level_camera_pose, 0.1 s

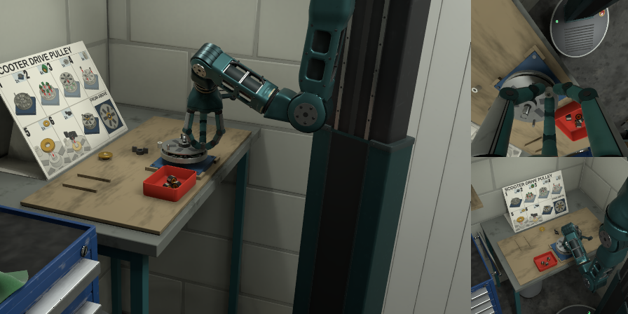R -54 511 1366, 0 100 0, 8 0 -100, 15, tips 0 -17 152, 13 8 151, -13 8 151. Base. Camera 594, 2 37 93, 100 -6 0
R486628591500600500508500400015t500500500i500500500m500500500 B500500500

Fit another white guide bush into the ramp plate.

R486628591500600500508500400024t500496500i504502501m496502501
